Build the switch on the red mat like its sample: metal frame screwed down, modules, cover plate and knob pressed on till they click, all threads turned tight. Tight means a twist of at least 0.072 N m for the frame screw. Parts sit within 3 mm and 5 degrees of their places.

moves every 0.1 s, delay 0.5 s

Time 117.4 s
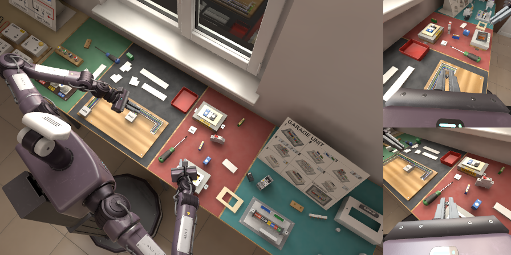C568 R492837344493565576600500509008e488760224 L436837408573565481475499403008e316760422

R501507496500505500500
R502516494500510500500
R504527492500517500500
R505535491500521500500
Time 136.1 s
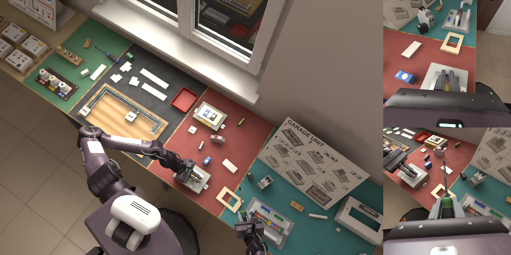C568 R558838285492571570599500511026e556760166 L513864326569566470460501409008e393796356

L499500500
hold
hold
hold
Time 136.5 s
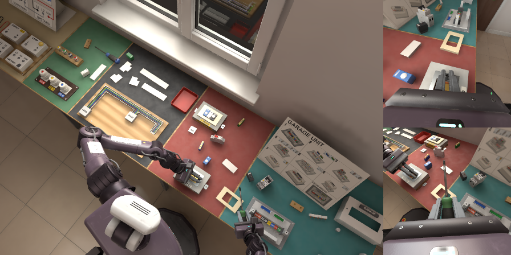C568 R557838285492571570599500511026e556759166 L513865326569565470459501409008e393796355

hold
hold
L499500500500500500516
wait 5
R499498501499502501500 L499495499
R498498505496507504500 L499487499
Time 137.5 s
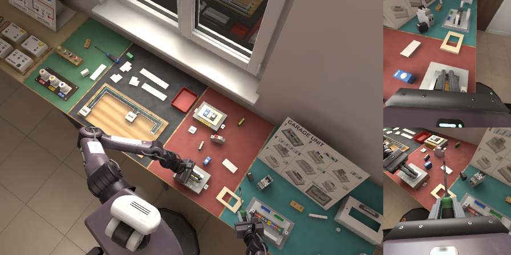C568 R558838285492571570599500511026e556760166 L513865326569565470459501409012e393796356

R496497510493512508500 L501476501501499500500
R494495515490517513500 L502468504501498502503
R493494520488522517500 L509463510501494507512
R492493523487526519500 L519464520502487514500
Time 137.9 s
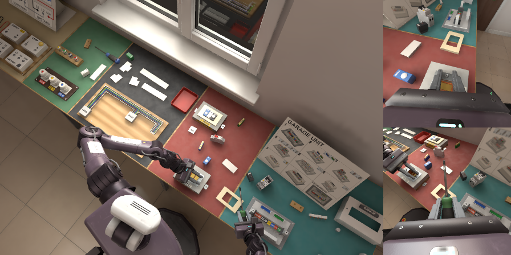C568 R558838285492571570599500511026e556760166 L513865326569565470460500409024e393796356

R492492525488528522500 L524465526503483518521
R491492527489529524500 L525462527503481518500
R489491528491530525500 L520456521503481514504e570492518
R488489528494530526500 L511449512503483509500e556471522
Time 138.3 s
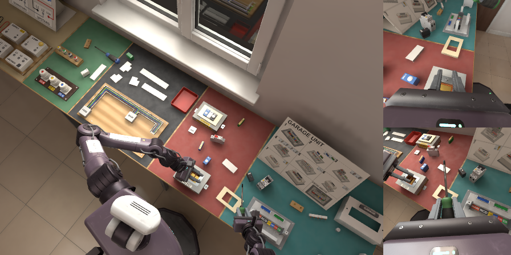C568 R556837289495577564599513493026e561761172 L513856327569567471461501408024e393792358

R488488528497529526500 L502446504502485504500e538456523
R488488529500528525500 L496446498501487499500e522446520
R488488531503528525500 L494447496501488497500e511437518
R490488532505529526500 L495447496501489497500e510432512
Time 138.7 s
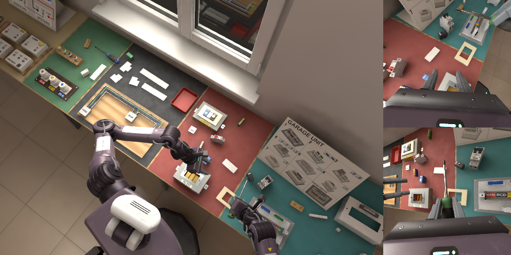C568 R553834300491585552578538450026e571765192 L523840337556582488484497401045e413796364

R491488532508529526500e498513503 L496449496501489497500e507436506
R492487532510529525500e496516501 L496455496500491497500e503446499
R493487532512529523500 L497464496500493497500e501459497
R494487531514528521500 L497475498501495498500e501470496
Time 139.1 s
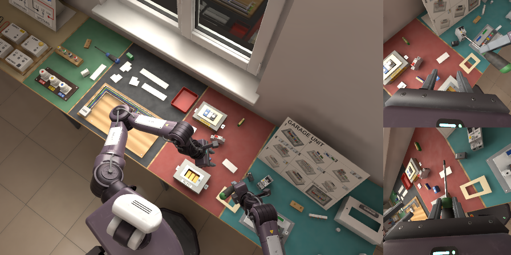C568 R548829314481583553530556423026e574767204 L526817340552586503507500400048e430778373

R495487528515526519500 L498485499500497499500e501481496
R496489523514523516500 L499493499e501494498
R498491518512519512500 L501501500500500500500e501500500
R499494512508514508500 L505508501e501498500
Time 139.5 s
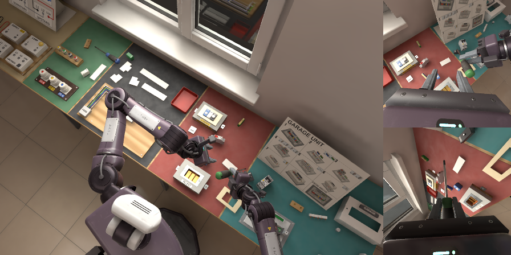C568 R545824328478568570472564429026e573774206 L524796339554583513523500403048e432750376

R499496506505508505500 L510514502e503496499
R498498502 L515522503e505495499
L518526504e509495498
R500499499 L518527505e512502499
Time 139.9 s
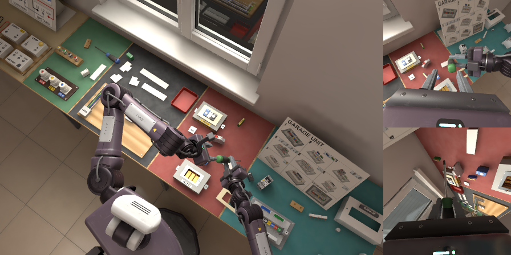C568 R543819341492547588431561462026e569784206 L523789338555582516528500404048e432741375

L518527505e514509500
L517527504
L514522503
L509516502
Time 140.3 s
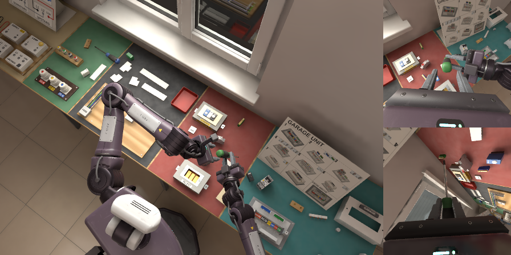C568 R542818345501539592421557477026e567789208 L528795339555582516528500404048e434739375

L505510501500500500460e504511501
L502503500500500499460e502510501
L499500499500500499460e501503500
L499499499500500500460e500500500
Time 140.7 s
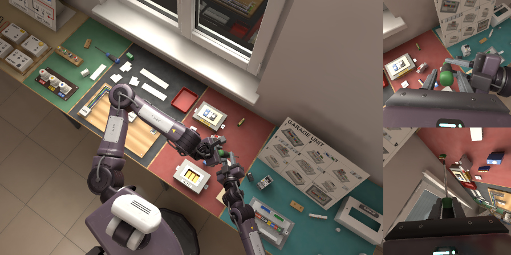C568 R543818345501539592421557477026e567789208 L536808342555582516528500404048e439742374

L499499499500500500471
hold
hold
hold
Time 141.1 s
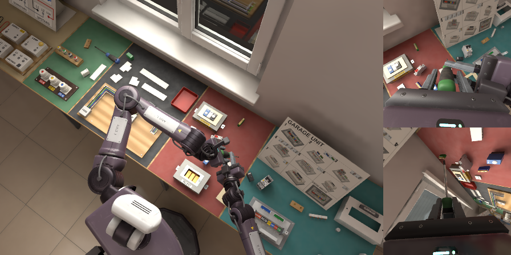C568 R543818345501539592421557477026e567789208 L539813343555582516528500404042e442746375

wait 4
L499498498
hold
R499499499500501500500
hold
hold
R499500500500500500524
hold
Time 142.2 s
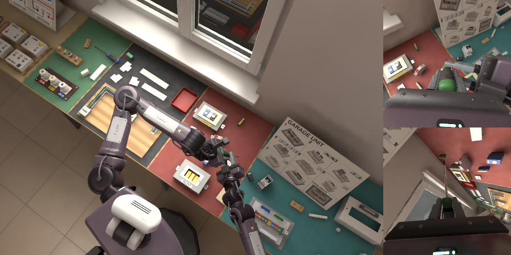C568 R542818345501539592421557477026e567789208 L539813343555582516528500404029e442746375

hold
hold
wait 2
R499499498
R499496492
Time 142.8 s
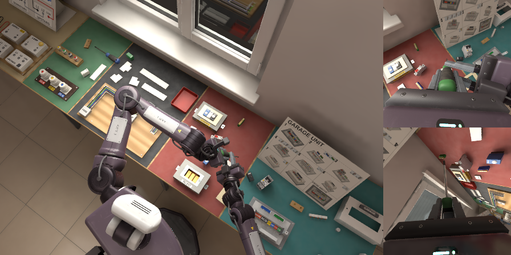C568 R542818345501539592421557477026e567789208 L539813343555582516528500404029e442746375

R499492483
R499488472
R499485463500499499500
R499490459495491494500
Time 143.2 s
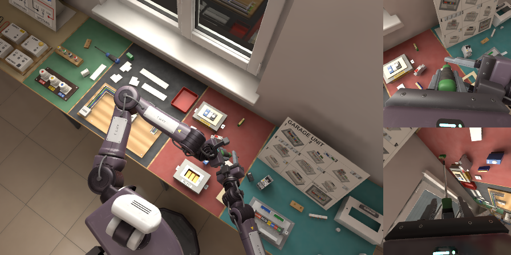C568 R542818345501539592421557477050e567789208 L539813343555582516528500404029e442746375

R500499460488481487500
R502509467483474483500 L496499500499494501500
R504515473481470481500 L492499502497487502500
R506517475480468480500 L487498502495478503500e517488494
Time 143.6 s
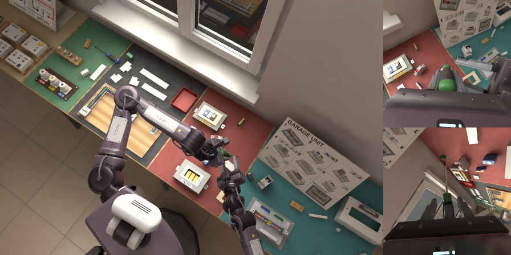C568 R542814336501539592421557477050e567786201 L539813343555582516528500404029e442746375

R506517475480468479500 L482498501493471504500e522472488
R507516474483468477500 L477497499492465505500e525461482
R508516473486468476500 L474497499492460505500e524456477
R509515474491468475500 L473497499491457505500e521457474
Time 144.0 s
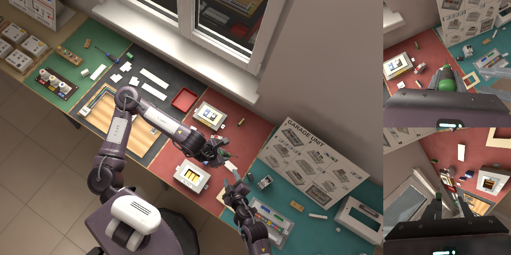C568 R543816318482560578451563440050e569773190 L538813343552583520537499407029e444745374

R510515475496467474500 L473498498490457505500e515462474
R510514477501467473500 L473499498490457504500e509467476
R510513479506468474500 L473500497491457502500e504472479
R509512481511469476500 L474502497491457500500e499479485
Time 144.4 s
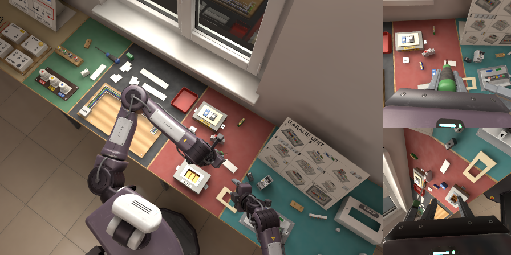C568 R547824307476584548508551415050e573767200 L529812343533589531578493438029e453730367

R509511482515469477500 L475504496492457499500e495494498
R508510483517469478500 L475505496492457498500e491509511
R507509485517469478500 L476507496493457496500e486515518
R506508487516472480500 L477510498494457495500e482516519
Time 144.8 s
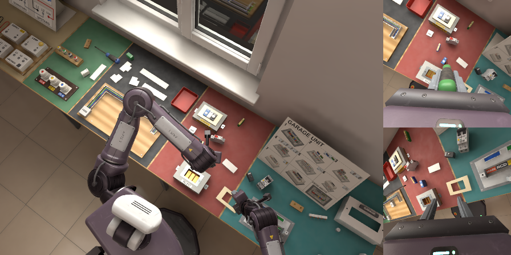C568 R552830297490591541565537434050e572764196 L518812342506595530600494500029e457714356

R504506489514476484500 L478511497494457494500e478517519
R503504491510483488500 L478511496494458493500e474518518
R501503494507489492500 L479511497495459493500
R499501497504494496500 L481510498496462495500
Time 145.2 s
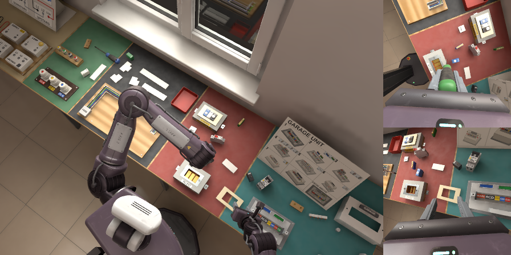C568 R556835290496582557594522474050e566764180 L509814341494598519583495556029e454713357

L485508498496468496500
L489510498498478497500
L493511499499488498500
L497507499499495499500
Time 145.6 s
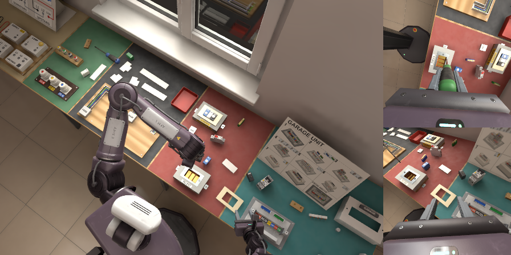C568 R558838285493571570600501509050e556760167 L498820339495600505524497597029e440723368

hold
R499499500
hold
hold
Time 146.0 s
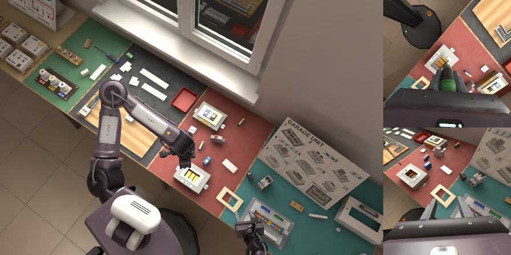C568 R558838285493570571599500510050e556760166 L494824339499600500490500600029e434728371

hold
L498500500
L498500501
R498499500
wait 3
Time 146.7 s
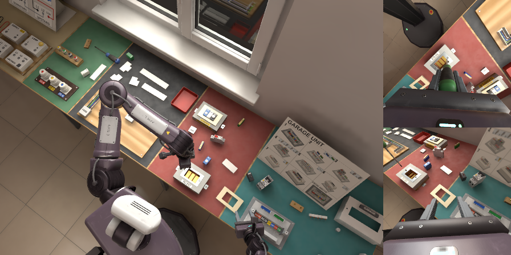C568 R558838285493570571599500510050e556760166 L493825339500600499488501599029e433729372

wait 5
L499502500
L499505500
L500508501e505501500
L500509501
L500507501
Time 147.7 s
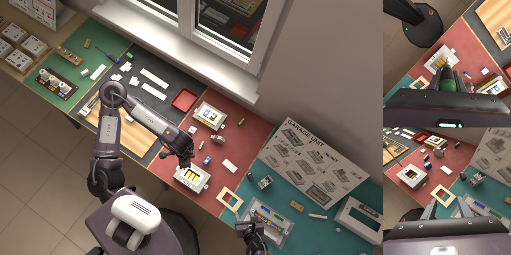C568 R558838285493570571599500510050e556760166 L493825339500600499488501599029e432730372

L499505500
L499502500
L499501500
L499502500
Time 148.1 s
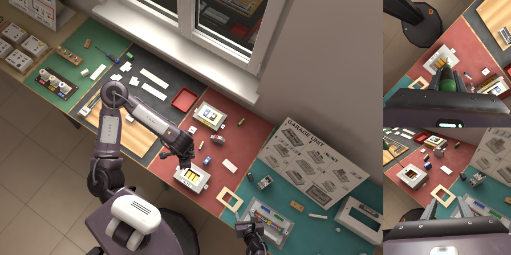C568 R558838285493570571599500510050e556760166 L494828339500600499488501599029e433730372

L499503499
L499504499
L498505500501504499500
L498503500500524499500
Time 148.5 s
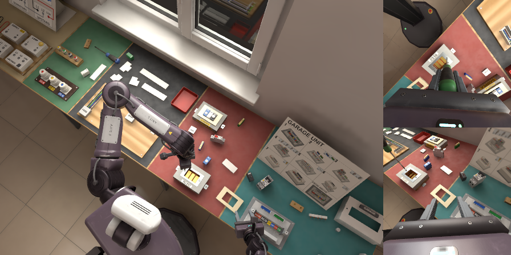C568 R558838285493570571599500510050e556760166 L494830339500600499488501599029e434731372

L499502500499545499500e501495498
L499502500499555499500
L499502500500557499500e503493497
L499502500500557499500
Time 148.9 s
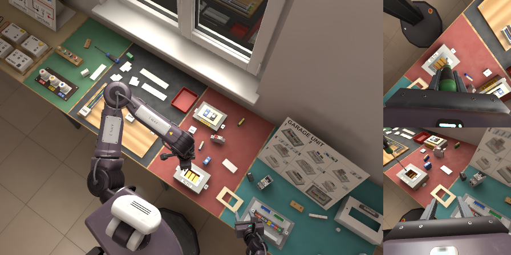C568 R558838285493570571599500510050e556760166 L494832339500600500488500599029e435732372

L499502500499557499500
L499502500499557499500e500504501
L498502499500557499500
L498502499499557499500
